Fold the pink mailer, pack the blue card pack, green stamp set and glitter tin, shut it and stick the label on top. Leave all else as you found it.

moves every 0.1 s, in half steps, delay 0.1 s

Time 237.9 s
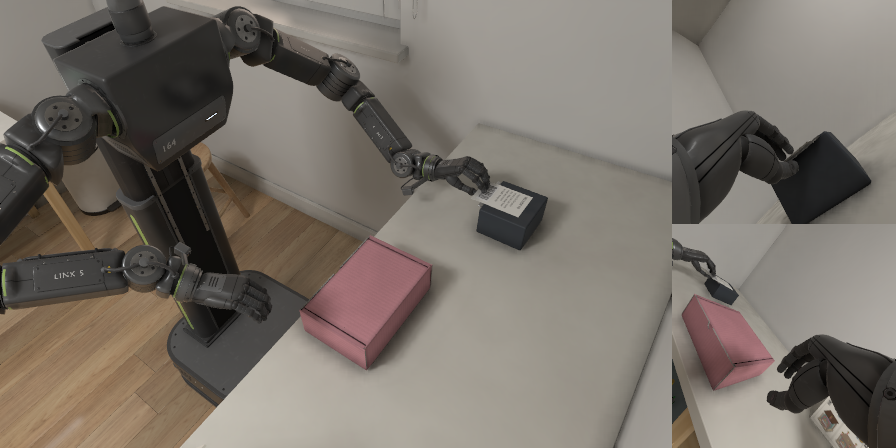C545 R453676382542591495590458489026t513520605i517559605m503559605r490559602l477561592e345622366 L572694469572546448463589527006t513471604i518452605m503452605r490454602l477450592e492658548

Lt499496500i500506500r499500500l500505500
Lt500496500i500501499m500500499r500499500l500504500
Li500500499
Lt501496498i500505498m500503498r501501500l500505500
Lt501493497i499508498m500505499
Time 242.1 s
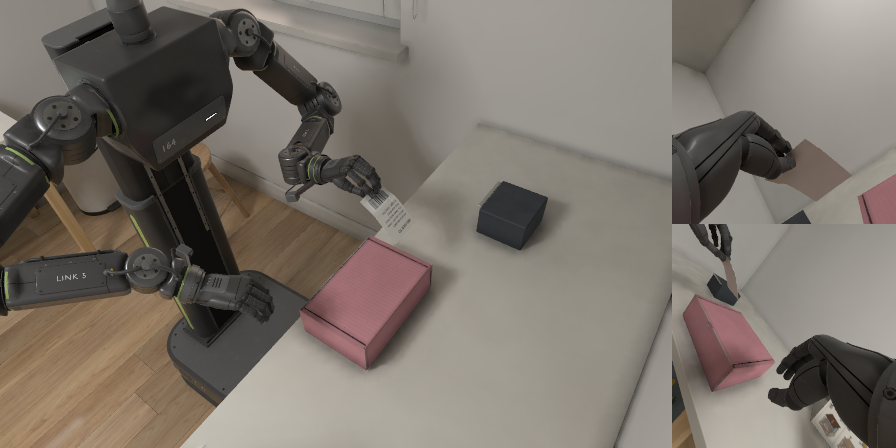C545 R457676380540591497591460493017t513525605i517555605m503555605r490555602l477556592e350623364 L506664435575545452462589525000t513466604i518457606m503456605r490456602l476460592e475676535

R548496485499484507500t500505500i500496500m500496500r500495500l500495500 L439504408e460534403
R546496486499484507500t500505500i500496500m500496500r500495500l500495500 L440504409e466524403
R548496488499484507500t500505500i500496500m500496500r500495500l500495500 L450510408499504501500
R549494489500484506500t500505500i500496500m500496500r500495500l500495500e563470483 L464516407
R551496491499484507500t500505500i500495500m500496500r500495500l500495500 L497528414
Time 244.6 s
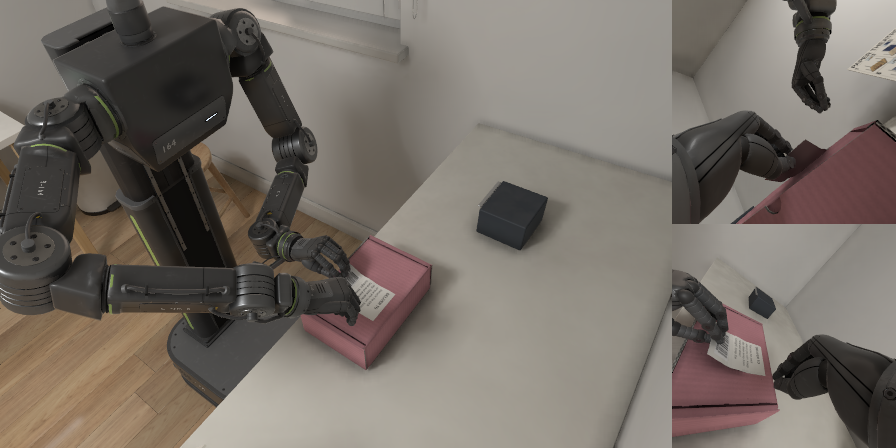C545 R492678380523597508591475532000t512538604i518545606m503544605r490542602l477544592e392615360 L490688407574545450463589526000t513466604i518457606m503456605r490456602l476460592e462683510

hold
R518500528
R538504553
R552508573
R552516573e583474527
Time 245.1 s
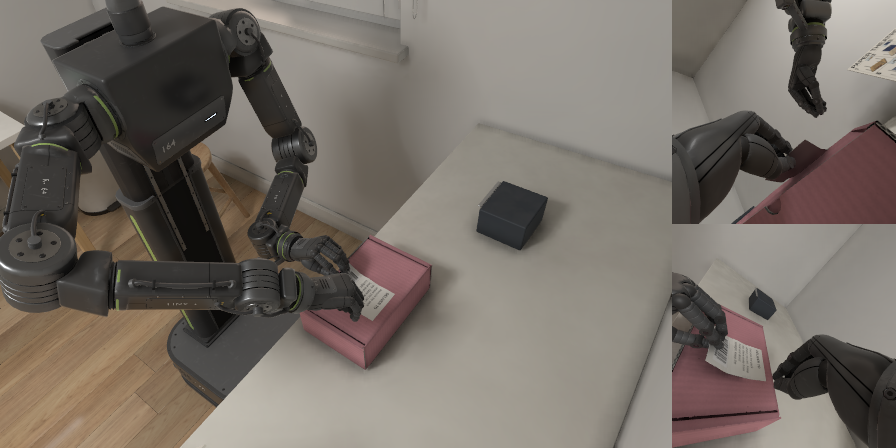C545 R497679386523597509591475532000t512538604i518545606m503544605r490542602l477544592e399613362 L490688407574545450463589526000t513466604i518457606m503456605r490456602l476460592e462683510

R541534561e570492528
R528554543e550526523
R513558524e523552514
R503550511e504556507
R499534504
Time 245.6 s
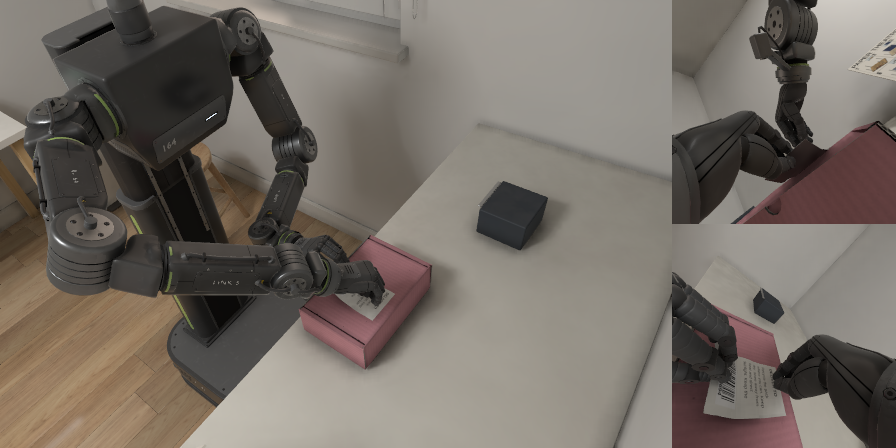C545 R503688395523597509591476532000t512538604i518545606m503544605r490542602l477544592e409618366 L490688407574545450463589526000t513466604i518457606m503456605r490456602l476460592e462683510

R497526503
R499516504
Rt502514494i499490496m501496498
Rt504525485i498483492m501493496
Rt505531480i498480490m501491495
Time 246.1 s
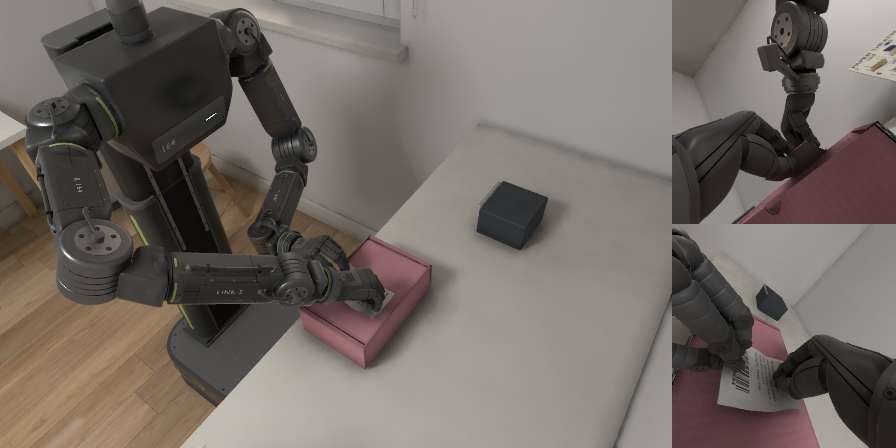C545 R503692395524597508591475532000t512541603i518545606m504544605r490542602l477544592e409621367 L489688407574545450463589526000t513466604i518457605m503456605r490456602l476460592e462683510

hold
Rt505527482 Lt500495499i499504499
Ri498481490 Lt500498500i500501500m500501500
Lt500501500i500499500m500499500r500499500
Li501497501m500498500r500498500l500498500
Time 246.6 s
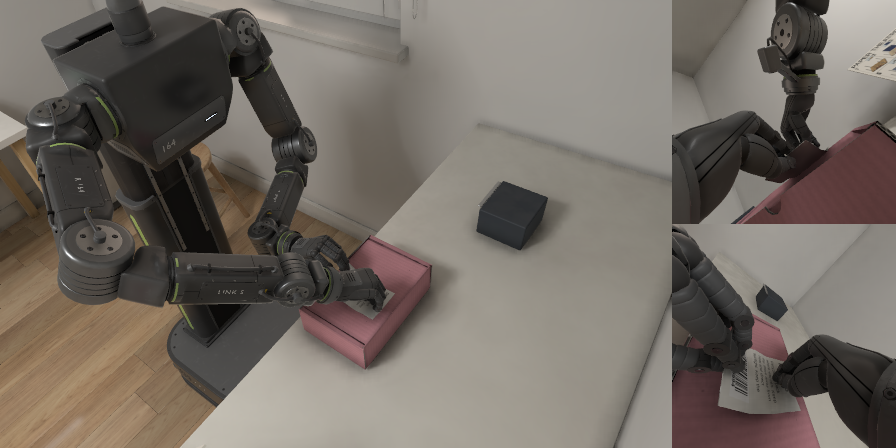C545 R503692395524597509591475532000t512544602i518544605m504543604r490542602l477544592e409621367 L489688407574545450463589526000t512467604i518457606m503456606r490456602l476460592e462683510

Lt500502500i500497500m500498500r500497500l500497500
Rt505524485i498483492m499493497 Lt500502500i500494501m500497500r500497500l499497500
Rt503516491i499488495m499495499 Lt500507500i500493500m500493500r500493500l500494500
Rt501508496i500493498m499498500 Lt500511500i500489500m500491500r500492500l499486500
Rt500498499i500498500m500500501 Lt500511500i500493499r500493500l500487500
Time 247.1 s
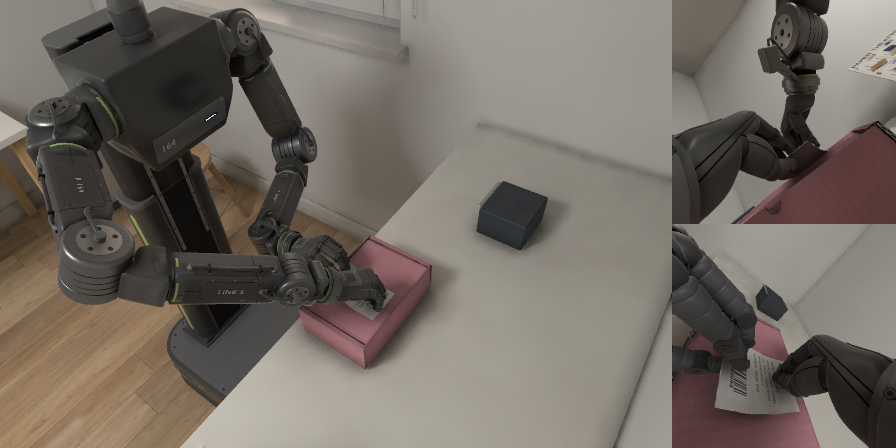C545 R504692395524597509591475532000t512545601i520542605m503543604r490542602l477544592e409621367 L490688407574545450463589526008t513472604i518451606m503451606r490450602l476455592e462683510

Rt500495500i499501501m500501501 Lt500509499l501492500
Rt500497500 Ll501496500
Rt500498500
L497498503501500501500
Rm500502502 L494492506507500510500t499500500
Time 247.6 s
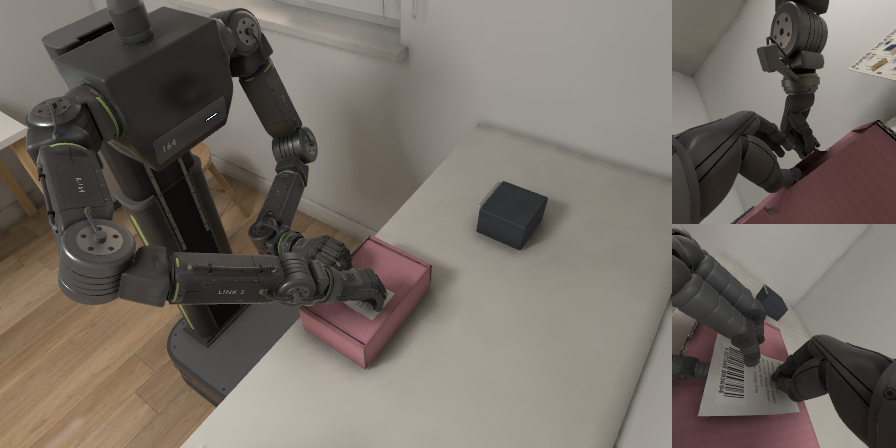C545 R504692395524597508591475532000t511540601i519543606m503543604r490542602l477544592e409621367 L490688407574545450463589526024t513482604i518445605m503445606r490445602l477443592e462683510

Ri500501500 L492486509513500521500
L487482510517500528500t499499501
Rt499499500 L482480513519500529500t499499501
R497506500t500505498i500498499m499502501 L479482516520500531500t500497501
Rt502518491i499491495m500498499 L481486517522502529500t500495500
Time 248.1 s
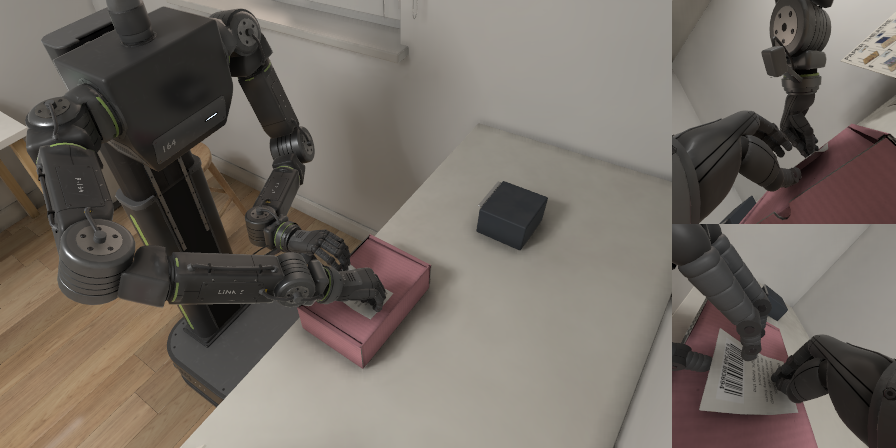C545 R503692395524597508591475532000t511539601i519542605m503542604r490542602l477544592e409621367 L487686409565562456449578535023t512481605i518445605m503445606r490445602l477443592e459684512

Rt505529483i498485491m501494497 L475490520520504528500
L468494525519504527500
Ri497488492m501493497 L464496529517504525500e458510509
Rt505522486i500487493 L465496530516504524500e446510509
Rt506521486 L476498522512504517500e456508508
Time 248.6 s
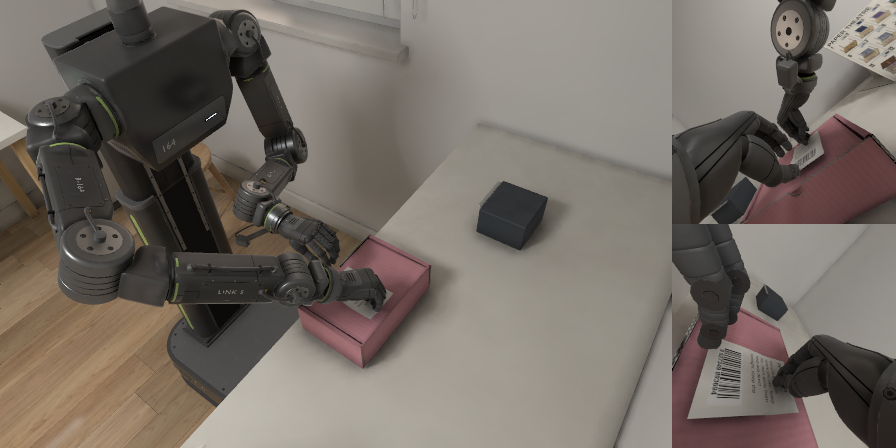C545 R503692395524597509591475532000t511548599i516536602m502543604r490542602l477544592e409621367 L481685414549580465435560547019t512476605i518445605m503445606r490445602l477443592e452686514

Rt505518489i501491495m502493497 L487498510
Rt504510495i501495496m502495498 L497500503
Rt502502500i502500498m501497500
Rt500494504i503505500m501500501
Rt499491505i501505501
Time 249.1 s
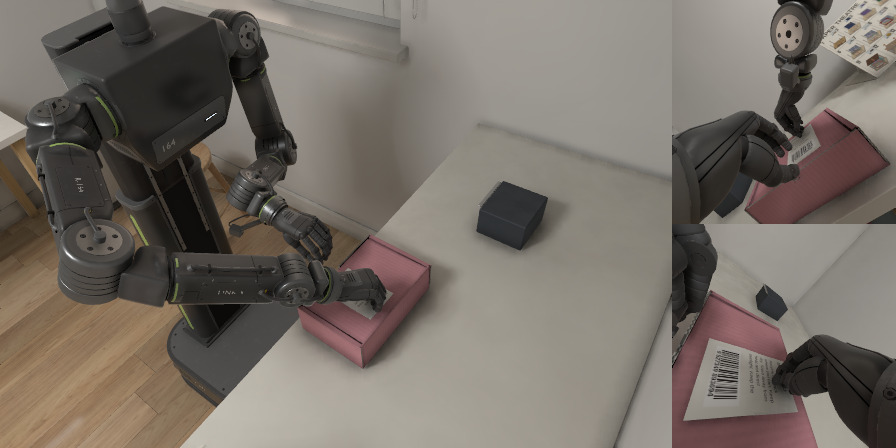C545 R504692395524597508591475532000t512548600i519539602m503543604r490542602l477544592e409621367 L478684416544584468433554550018t512476605i518445605m503445606r490445602l477443592e449686514

hold
Rt498492503i501503502m500500501
L501500501
hold
Rt497492502i501502501
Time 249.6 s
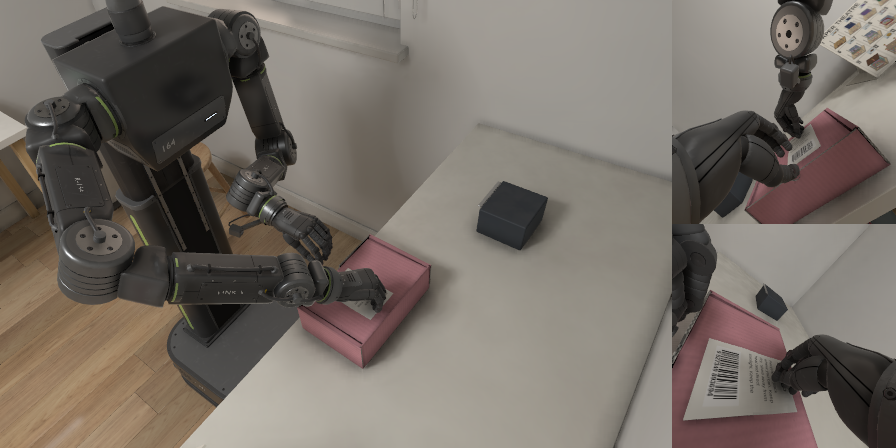C545 R503692395524597508591475532000t512547602i520541603m503544604r490542602l477544592e409621367 L478685416544584468433554550018t512476605i518445605m503445606r490445602l477443592e450686514

L500500500
hold
Ri501502501
Lt504498500i500496501
Rt496492502i502503501 Lt523489498i501482501m500490503r499495501
Lt539473488i503455492m500462502r498477502l497491500
